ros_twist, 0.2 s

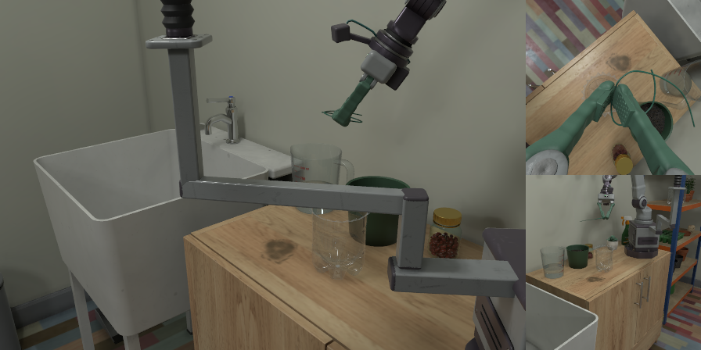R 293 278 302, 9 53 -84, 99 -17 0, 0. Camera -526 299 519, 92 13 -37, 13 -99 -3

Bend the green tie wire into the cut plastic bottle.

twist: {linear: {x: 0.000, y: -0.032, z: -0.002}, angular: {x: 0.00, y: 0.00, z: 0.00}}
gripper: {position: 0.000}
